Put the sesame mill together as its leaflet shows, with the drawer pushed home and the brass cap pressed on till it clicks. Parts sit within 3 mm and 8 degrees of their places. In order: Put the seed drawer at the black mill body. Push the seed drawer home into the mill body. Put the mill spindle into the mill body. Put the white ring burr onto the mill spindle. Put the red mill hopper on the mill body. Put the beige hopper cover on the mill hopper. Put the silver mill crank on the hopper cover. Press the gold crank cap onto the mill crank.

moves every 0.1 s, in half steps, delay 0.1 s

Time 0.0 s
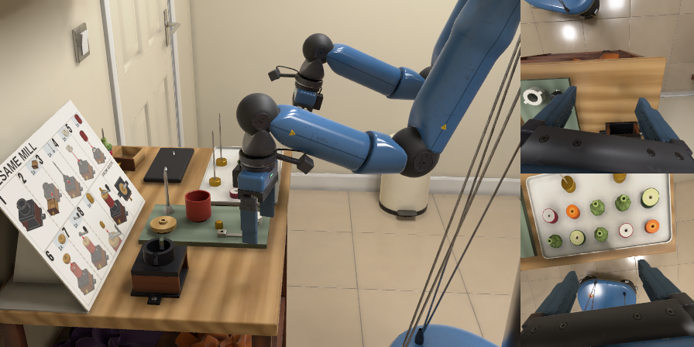C526 R522654618475597498505503600094e612622626 L500654505500600500469500405094e575621519

hold
B501499503
B503498510
R500500500 B505496520
B508493529
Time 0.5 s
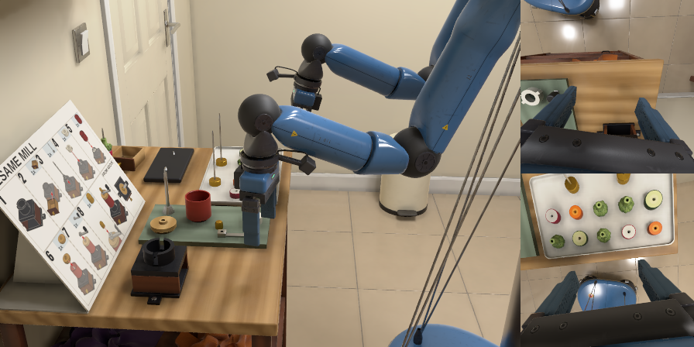C526 R520653615475597497501503600094e610622626 L502654501500600500472500404094e576621518

B511491538
B513490547
B515488555
B517487562
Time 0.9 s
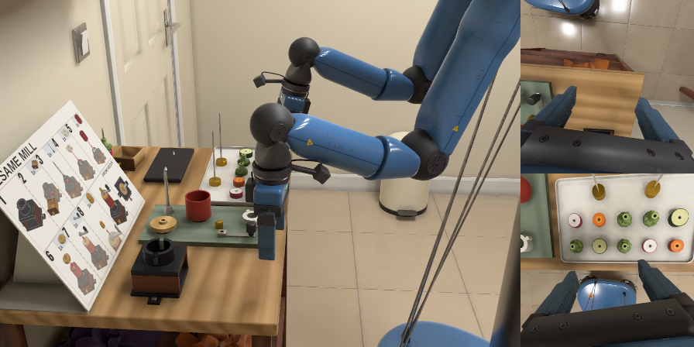C526 R512654605476597494490504599094e602622626 L508654490500600500483500401094e578621516

B518486567
B520485572
B521484576
B521484577
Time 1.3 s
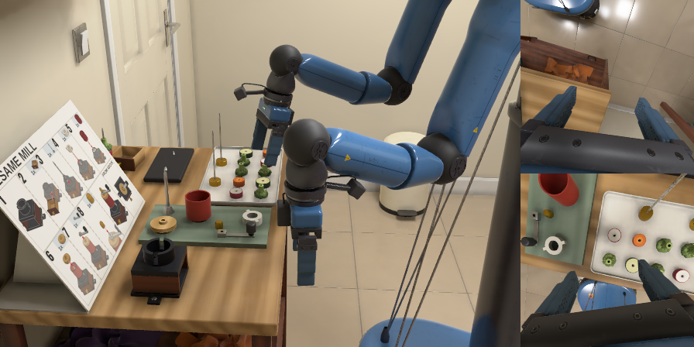C526 R502653584477597489468503595094e585622624 L522654471500600500505500400094e585621511

B522484577
B522484577
B521484576
B520485573
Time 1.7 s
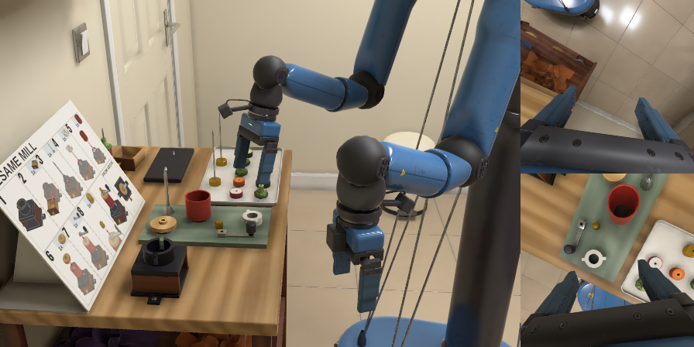C526 R495654559481597484447503585094e567622618 L542654454500600500529500404094e594621508

B519486568
B517487562
B515488556
B513489549
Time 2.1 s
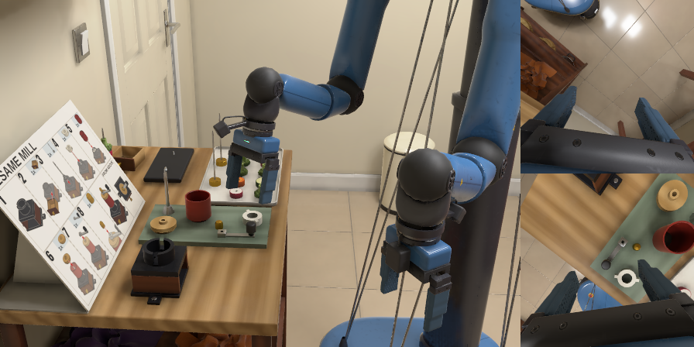C526 R495654536485597480430503572094e552622608 L562654443500600500548500412094e602621507

B511491540
B508493531
B506496522
B503498512
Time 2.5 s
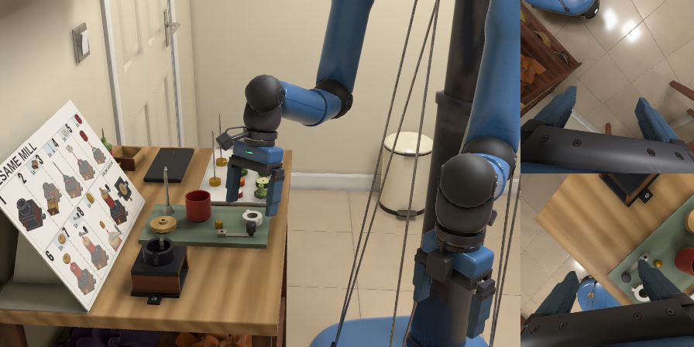C526 R497654524487597479423503563094e545622601 L574654439500600500558500418094e607621507

hold
hold
hold
hold
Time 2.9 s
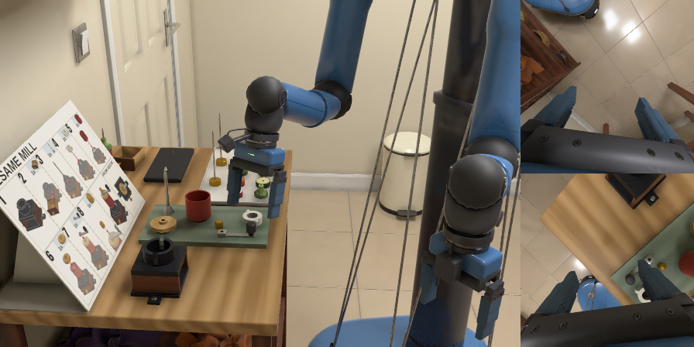C526 R497654522487597478422503562094e544622600 L576654438500600500559500419094e608621507

hold
hold
hold
hold
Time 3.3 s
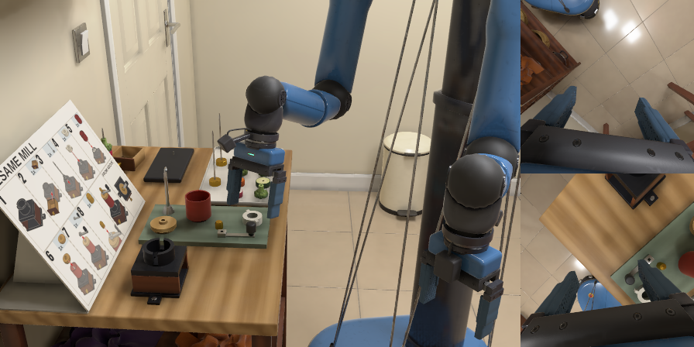C526 R497654522487597478422503562094e544622600 L576654438500600500559500419094e608621507

R484496520500514500500 L484492500497506505500
R465492543500530500500 L464484496494512510500
R448486561496542499500 L447480494487516513500
R436482572494550499500 L436478490481518517500
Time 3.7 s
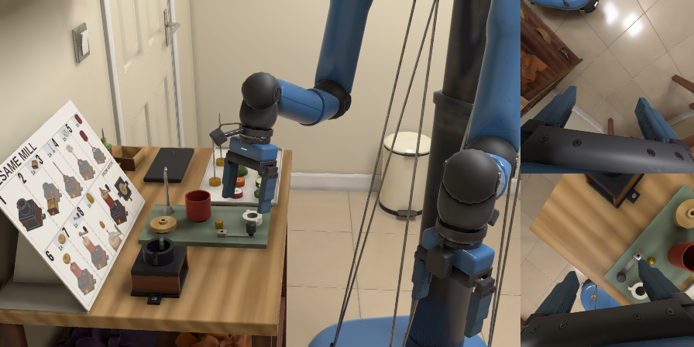C526 R492652528484597480432504574094e543623602 L570652438495600496554500416094e607620507

R434480579492556500500 L427476488477518516500
R434476579490556500500 L427474486475516516500
R432474579490554502500 L423474485473516516500
R432474579491554504500 L419470486473516514500
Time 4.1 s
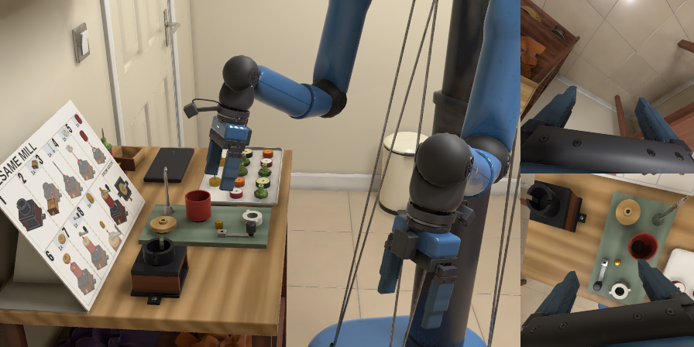C526 R477647546476595481469511594094e542624608 L554647435482596480542490410094e604621509

R432474579489554507500 L412466485474516512500
R432474579490554509500 L407462486476516512500
R432474579492552508500 L408456492482516512500
R432474581494552508500 L409452496490518510500
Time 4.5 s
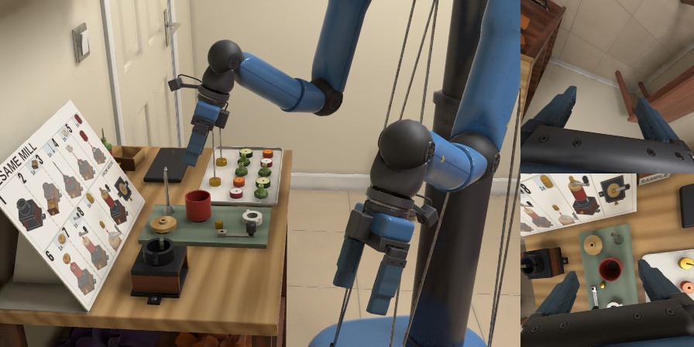C526 R462642564465593486509519598094e540625613 L534639432470589466532476409094e599619509

R432474581495552507500 L412450500499518506500
R432476581497552507500 L414444501508518506500
R433478583499550504500 L419442506515520505500
R433480583500550502500 L422440510519522504500
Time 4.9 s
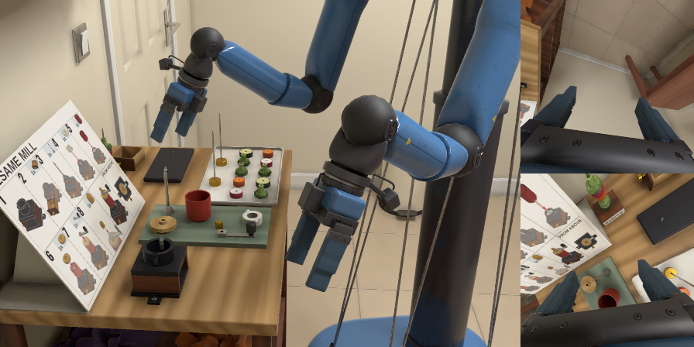C526 R446636582457590498545523586094e535623614 L514627432460587472521479404094e588612502

R433482583500552500500 L425440511522520505500
R435486585501552496500 L430444510520518506500
R437488584500550492500 L446456506511514504500
R437490582500552490500 L462470503505508503500
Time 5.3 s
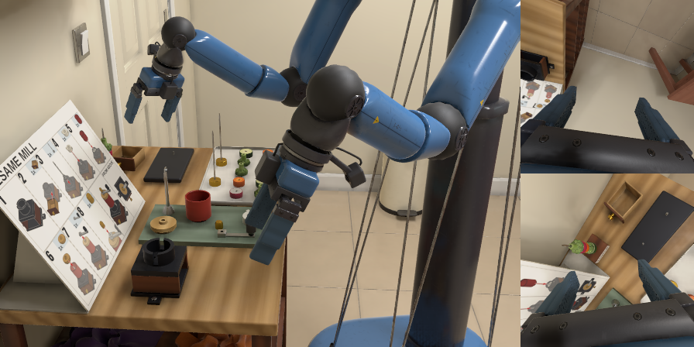C526 R431633601462591514576522561094e522619614 L498615434455589491506494400094e576598491

R439496582497552488500 L480486501
R440500579494552485500
R441504575492554481500
R444508568489554480500
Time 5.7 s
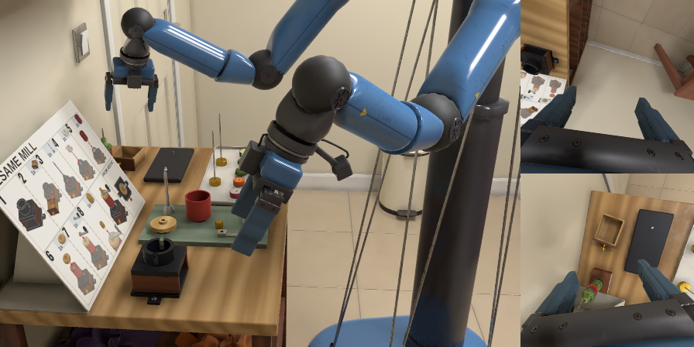C526 R417633619481595524596513525094e505609617 L494612434454589493504495400094e573594489

R455512555488548482500
R468514540489542486500
R481514525492532492500
R493512514495524497500
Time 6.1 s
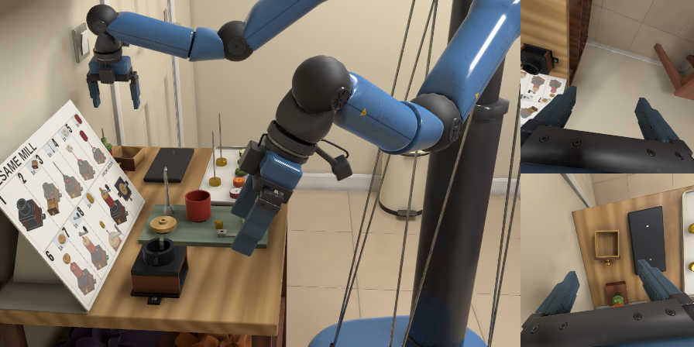C526 R408636630501598519599501488094e487592623 L494612434454588493504495400094e573594489

R499506504498514500500
hold
hold
R500500500
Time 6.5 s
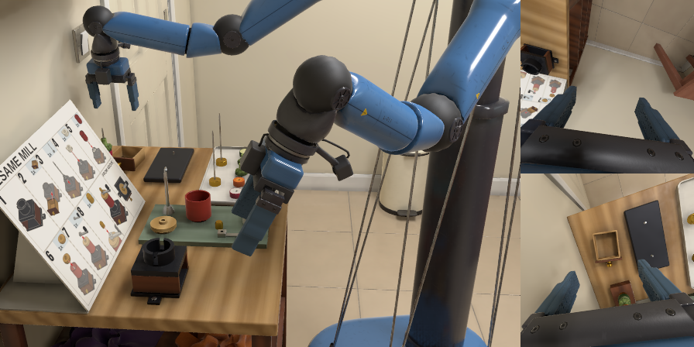C526 R408637631503598517598500480094e485589624 L494612434454588493504495400094e573594489

hold
R500508500e500508500 L500508500e502510500
R500522500e500522500 L500522500e502524500
R500536500e500536502 L500536500e502538500
R500548500e500542502 L500548500e502546502
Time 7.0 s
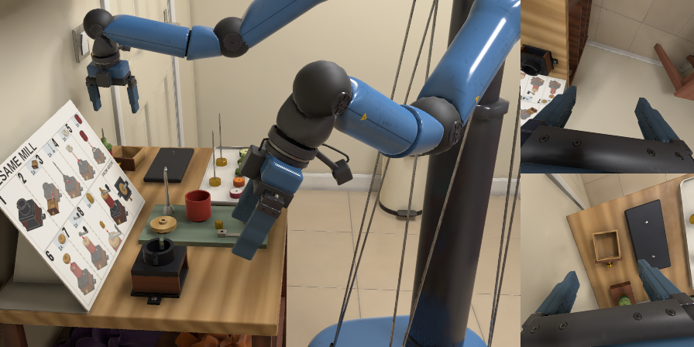C526 R408641631503598517598500480094e485593624 L494616434454588493504495400094e573598489

R500550500e500542502 L500550500e502546502
R500546500e500540502 L500546500e502544502
R500542502e500540502 L500540502e502542502
R502536502e500540500 L502536502e500540500
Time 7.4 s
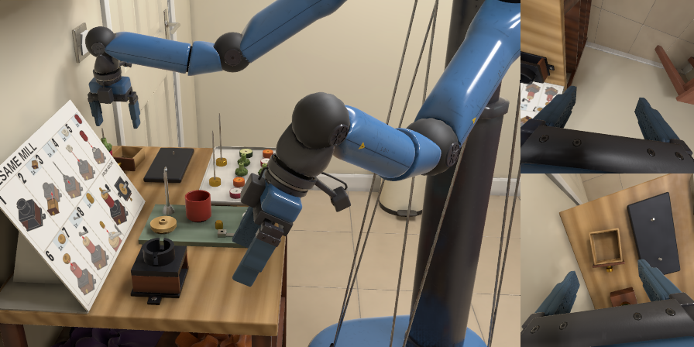C526 R407652631503598517598500480094e485603624 L494627434454588493504495400094e573608489

R502534500e500538500 L502536500e500540500
R500536500e500538500 L500536500e500538500
R500534500e498538500 L500532500e500538498
R500522500e498532500 L500520500e497530497
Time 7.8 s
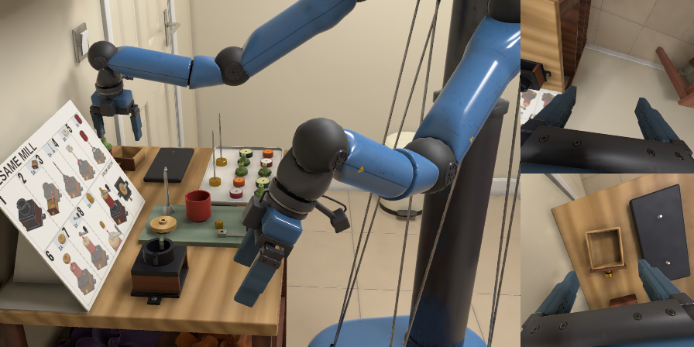C526 R408659631503598517598500480094e485609624 L494634434454588493504495400094e573615489

R500506500
hold
hold
hold
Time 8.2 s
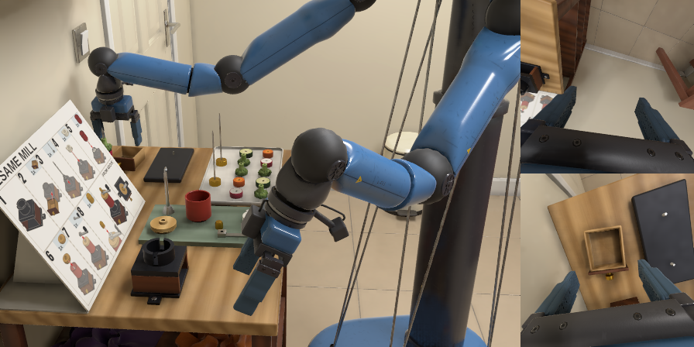C526 R407662631503598517598500480094e485613624 L494637434454588493504495400094e573618489

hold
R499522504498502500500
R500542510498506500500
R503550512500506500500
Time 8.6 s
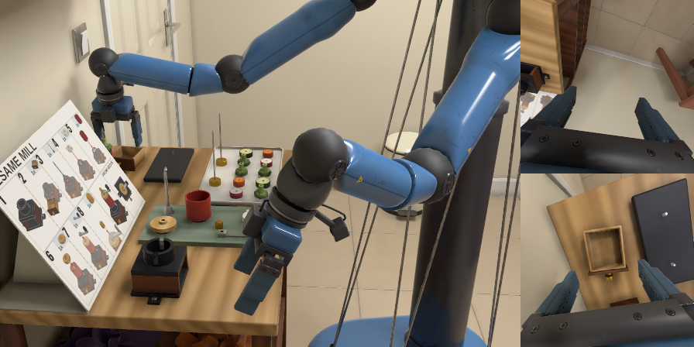C526 R408665632503599517598500479094e485614625 L494637434454588493504495400094e573618489

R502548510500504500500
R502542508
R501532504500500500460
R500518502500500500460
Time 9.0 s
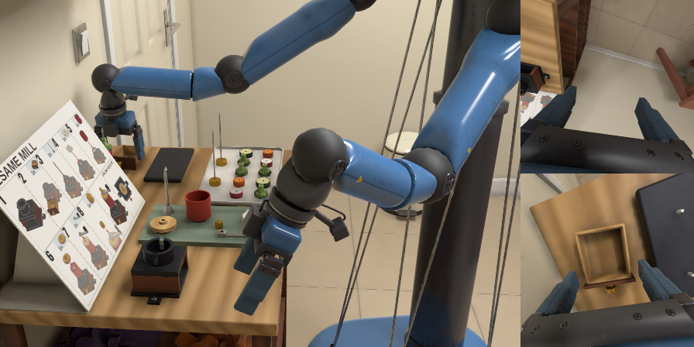C526 R408674634504599517597500476094e485614626 L494637434454588493504495400094e573618489

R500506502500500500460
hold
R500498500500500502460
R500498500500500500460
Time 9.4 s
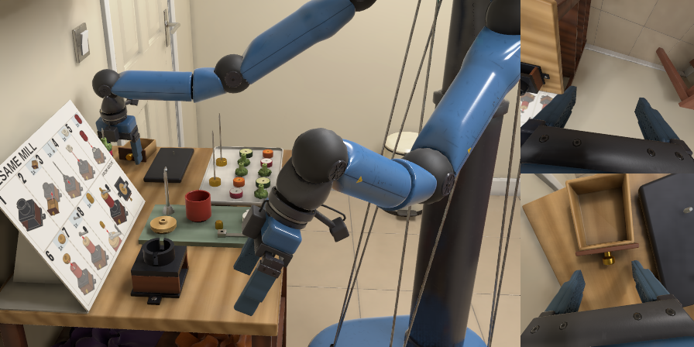C526 R408677634504599517597500476061e485614626 L494637434454588493504495400094e573618489

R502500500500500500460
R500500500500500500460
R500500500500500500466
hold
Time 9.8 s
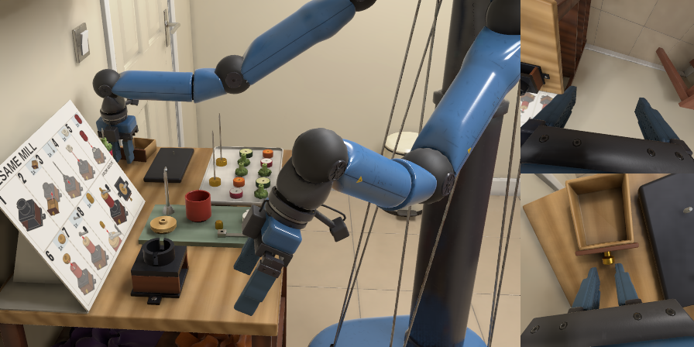C526 R408677634504599517597500476020e485614626 L494637434454588493504495400094e573618489

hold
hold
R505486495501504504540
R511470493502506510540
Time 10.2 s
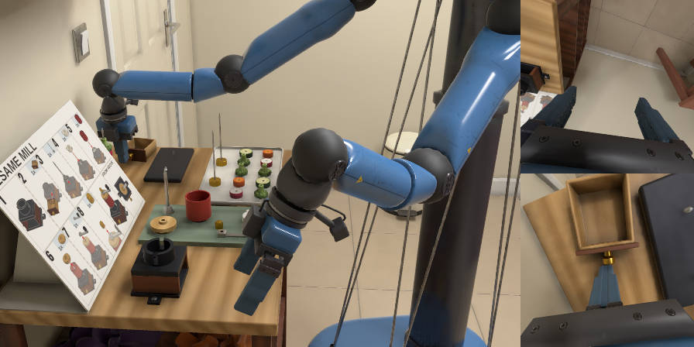C526 R408677634504599517597500476000e485614626 L494637434454588493504495400094e573618489

R517456502508508508540
R519446518515510501540
R515456540517506492540
R511474555515500486540
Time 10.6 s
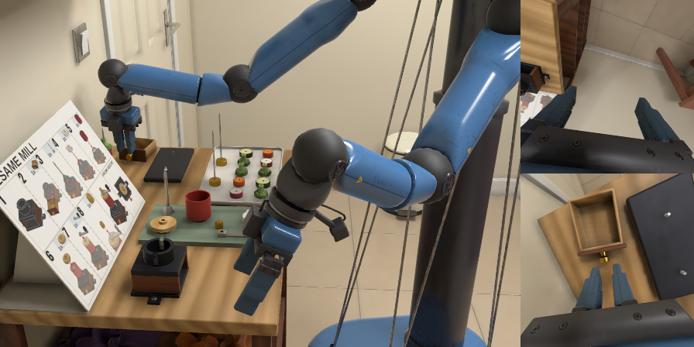C526 R411668635501597523595506471028e490620625 L494637434454588493504495400094e573618489

R508492552513498485540
R504502536510500490538
R502504518
hold
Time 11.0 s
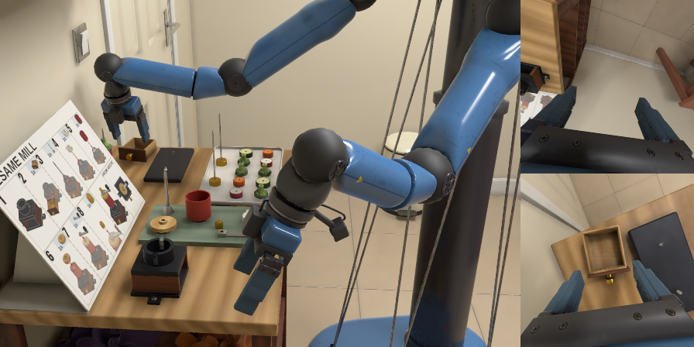C526 R412665646510594532596500471093e487616627 L494637434454588493504495400094e573618489

hold
hold
hold
R501516506500498500500
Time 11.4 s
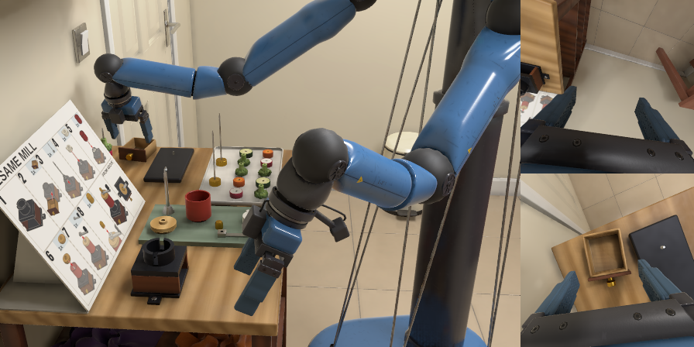C526 R413665646510594532596500471094e487616627 L494637434454588493504495400094e573618489

R504530509
R505534511500498500500
R503532512
R504528509
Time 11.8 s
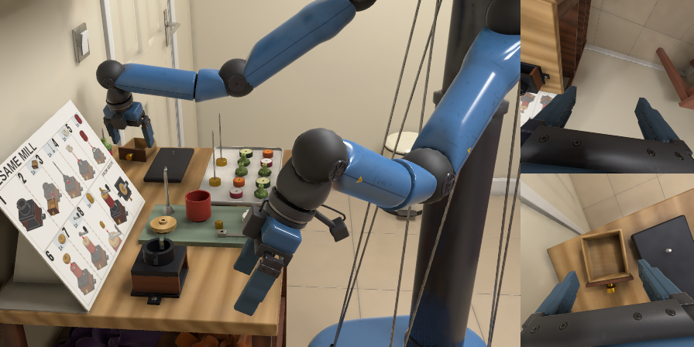C526 R413670647509594533596500472094e488617628 L494637434454588493504495400094e573618489

R504522507500500500460
R501512506500500500460
R501504504500500500460
hold
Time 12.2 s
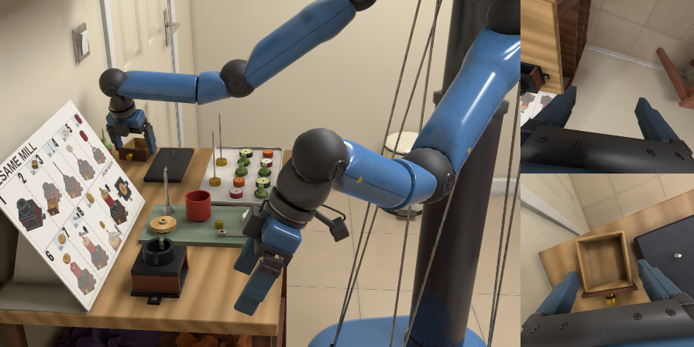C526 R414675649510594533596500472094e488618629 L494637434454588493504495400094e573618489

hold
R500498500500500500460
R500500500500500500460
R500500500500500500490
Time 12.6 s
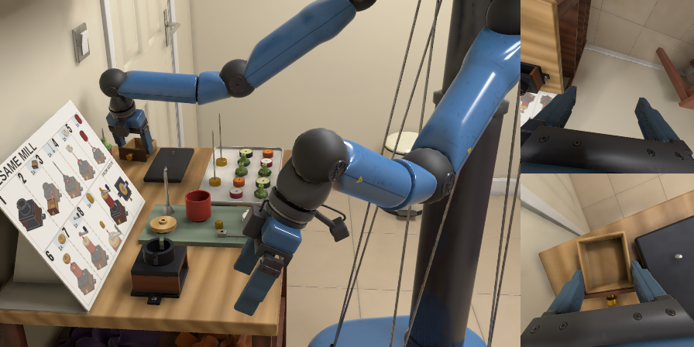C526 R414676649510594533596500472071e488618629 L494637434454588493504495400094e573618489

R500500500500500500490
R500500500500500500490
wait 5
R502478498500492500500
R503456493502484502500
R508438482508476506500
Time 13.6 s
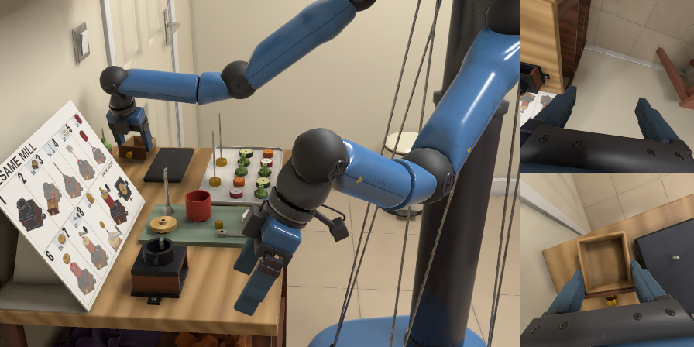C526 R414671649507594534598501478071e490620628 L494637434454588493504495400094e573618489

R515428468510466510500
R523426450511460514500
R532430435514458517500
R538438426512458518500
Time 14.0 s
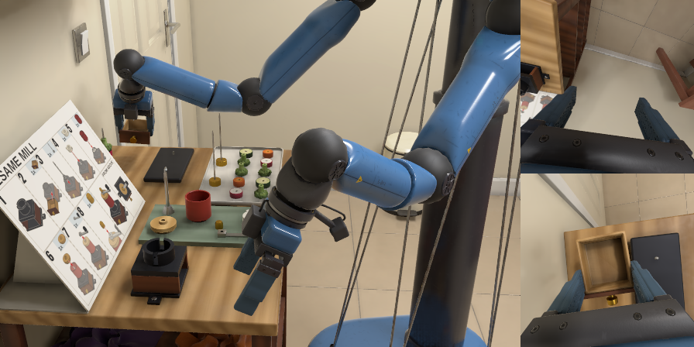C526 R419655638485590541599513508071e501631621 L494637434454588493504495400094e573618489

R543446418510458518500
R544456414508460517500
R545464412507464515500
R548470407505464513500
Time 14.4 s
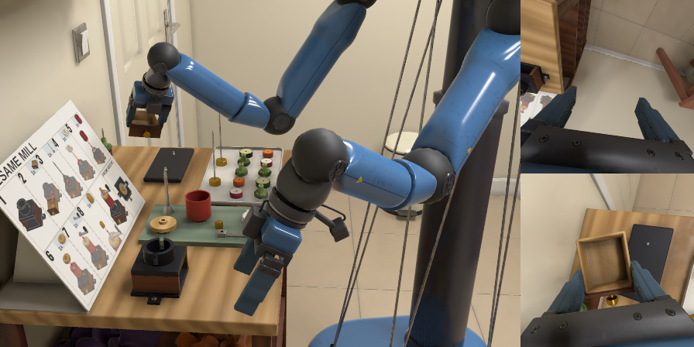C526 R428645619461584538589524538071e515640615 L494637434454588493504495400094e573618489

R550474404503464512500
R552480402500466510500
R552488402500468508500
R553492402499470506500
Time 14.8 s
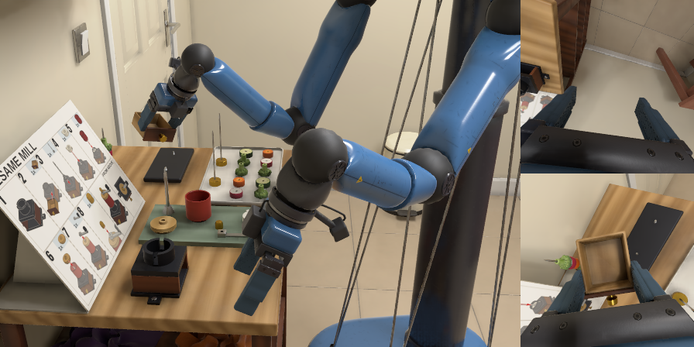C526 R439640601447580528576530558071e524644611 L494637434454588493504495400094e573618489

R553496402499470504500
R553500402500470502500
R555504401500472500500
R555508401500474498500
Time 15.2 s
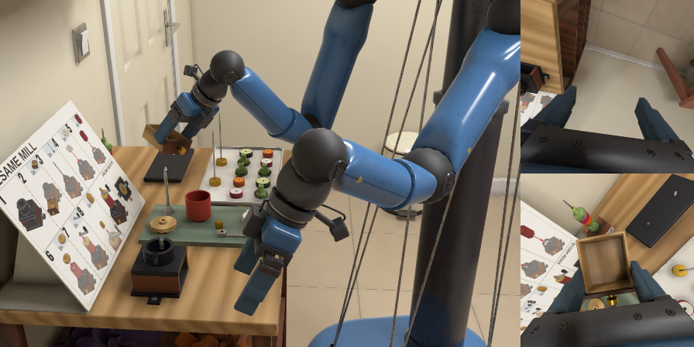C526 R452640576440578514558531575071e534646606 L494637434454588493504495400094e573618489

R555510401499474496500
R555514401501474494500
R555518401501474494500
R554522404503476493500
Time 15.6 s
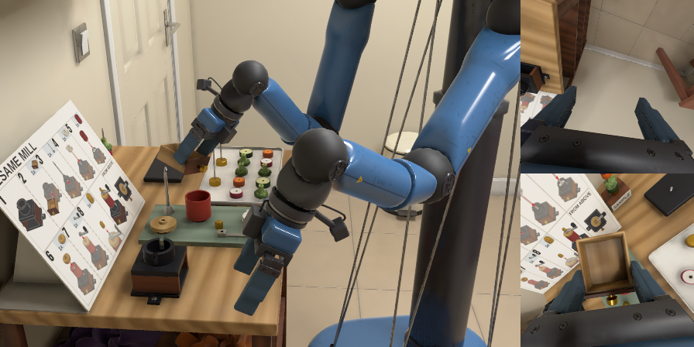C526 R465643555441580503544529585071e539646601 L494637434454588493504495400094e573618489

R554524404504478491500
R554528404504478489500
R550530404504478489500
R548534405508478488500
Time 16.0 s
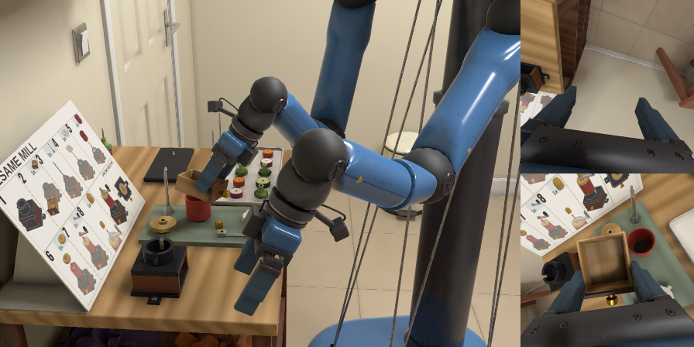C526 R475649536446584497532524592071e540645595 L494637434454588493504495400094e573618489

R547538407509480488500
R541544409509480486500
R534548408511482485500
R525552410513482485500
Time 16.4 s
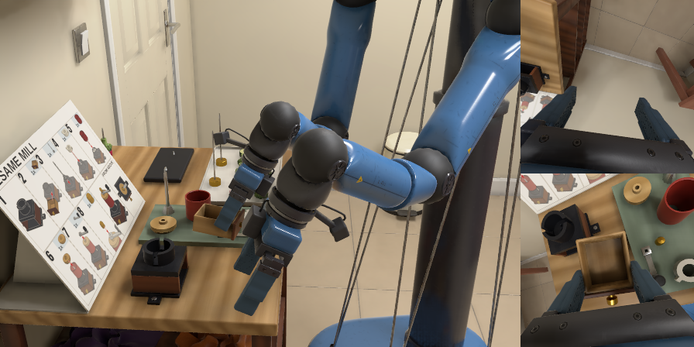C526 R485658515455589497520513597071e541640585 L494637434454588493504495400094e573618489

R510554418513484485500
R488552439511488487500
R470544460508492490500
R463528480503496495500
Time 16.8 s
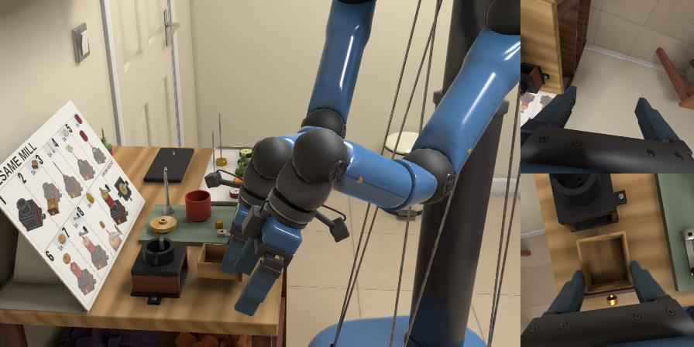C526 R485670499464593502510501599071e537630572 L494637433454588493504495400094e573618489

R466514495502498498500
R480506503
R492500502
hold
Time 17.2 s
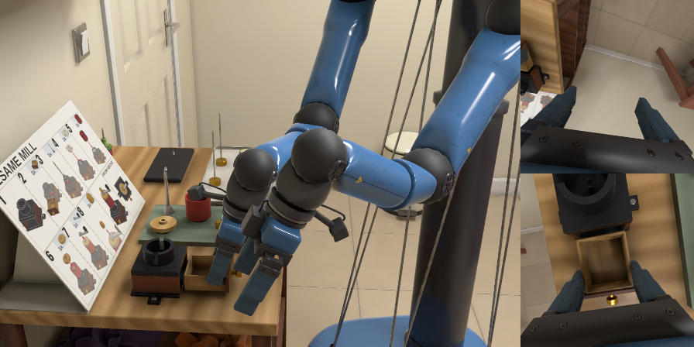C526 R480673498466594503509500600071e533625568 L494637434454588493504495400094e573618489

hold
R500500502498492500500
R501502504498484500500
R499500504
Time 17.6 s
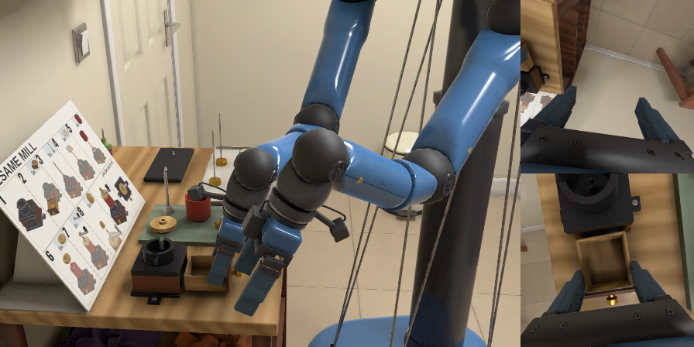C526 R480673498466594500502501600071e533627570 L494637434454588493504495400094e573618489

R494498501
R492498500
R494500501
R495498503
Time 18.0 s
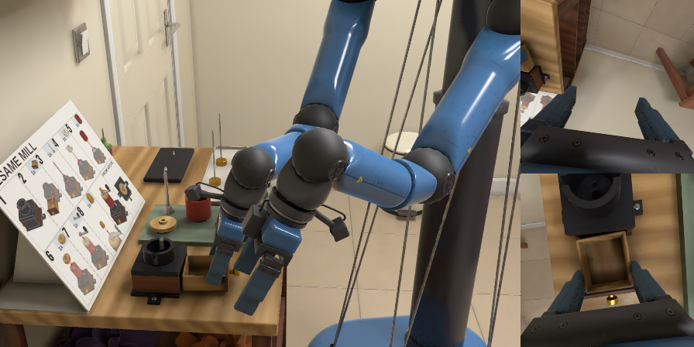C526 R478673498466594500502501600071e532627570 L494637434454588493504495400094e573618489

R495498505
R495498505
R492500502500502500500
hold
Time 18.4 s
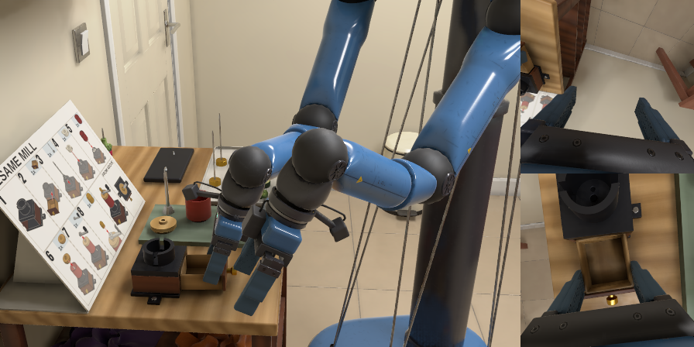C526 R477673499466594500502501600071e532627570 L494637434454588493504495400094e573618489

R498498500500502500500
hold
hold
hold
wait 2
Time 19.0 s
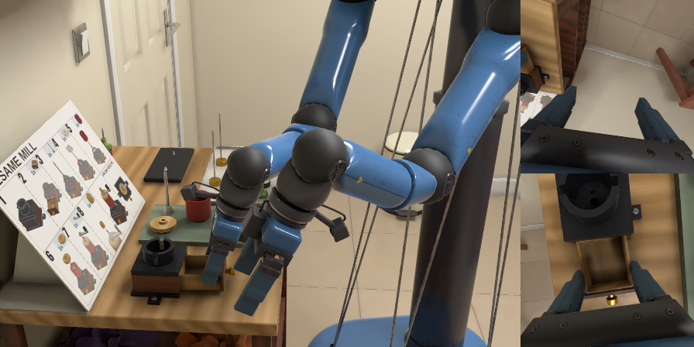C526 R476673499466594500503501600071e531627570 L494637434454588493504495400094e573618489

R500498502
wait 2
R492498500502504500500
R483498498502508500500
R475498498500508500500
R471500500500506500500
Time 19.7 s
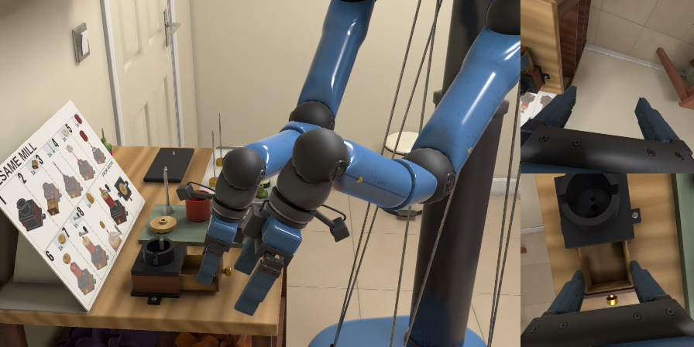C526 R473673499466594503507500600071e529624568 L494637434454588493504495400094e573618489

R469498501
R474500502498500500523
R484498502
hold
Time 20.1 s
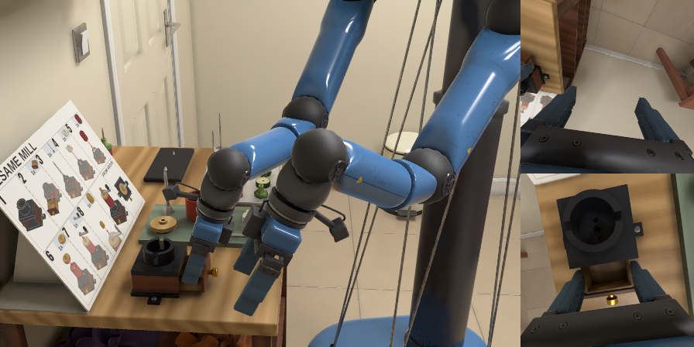C526 R467673499467594503508500600071e526621567 L494637434454588493504495400094e573618489

R500498500
hold
hold
R504500501
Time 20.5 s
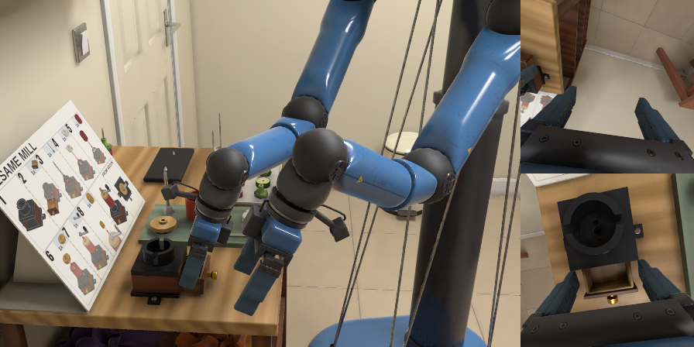C526 R467673499466594502508501600094e526621567 L494637434454588493504495400094e573618489

R518504500
R536506498
R546508496
R551510497
